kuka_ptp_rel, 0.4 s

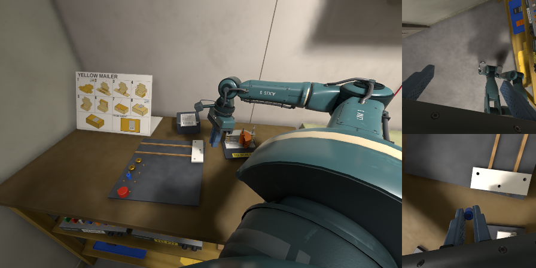R joints 70 95 -73 111 -80 78 -47, 356 -434 120, 10 19 -98, 88 -47 -1, 14. L joints -14 126 26 89 125 -98 14, 402 421 359, 0 0 -100, 0 -100 0, 110. Torso joints 378. Base. Head -48 37. Camera 87 -65 500, 53 -59 -60, -74 -67 0

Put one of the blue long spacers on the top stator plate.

R: PTP_REL {A1 0.35, A2 -1.53, A3 3.62, A4 -17.70, A5 2.18, A6 7.29, A7 -14.16}
R: GRIP(7.2)
